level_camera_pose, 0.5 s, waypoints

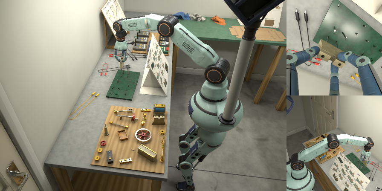R -133 833 1382, 0 100 -2, -12 -2 -99, 34, tips 0 -43 146, 13 10 147, -13 9 147. Base. Camera 1853, 2 65 76, 100 -3 0
R467708596500600498488498401034t500500500i500500500m500500500 B500500500

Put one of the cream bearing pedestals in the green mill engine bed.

R467711596500600498488498401019t500504499i484496492m515498494
